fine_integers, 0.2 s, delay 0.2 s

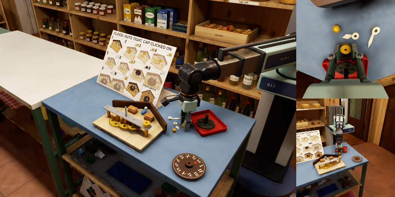R 599 -281 18, 0 0 -100, -65 -76 0, 27. Base. Camera 1303 66 621, -67 -52 -53, -61 79 0
59926,-28053,1799,29496,-10800,67,2668,0,0,0

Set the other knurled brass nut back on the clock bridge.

59924,-28054,2599,29497,-10797,79,1885,0,-5,0
